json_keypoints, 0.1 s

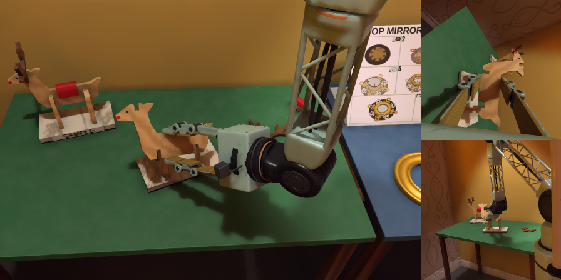R 750 -454 177, 72 -56 -41, 2 -58 81, 59. Camera 713 159 856, -5 -68 -73, -100 7 1
{"arm": {"points": [663.3, -386.9, 226.5, 748.9, -431.1, 144.8, 750.3, -476.8, 208.9]}}

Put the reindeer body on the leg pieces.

{"arm": {"points": [652.1, -394.3, 216.9, 738.2, -454.5, 149.3, 739.1, -483.9, 212.4]}}
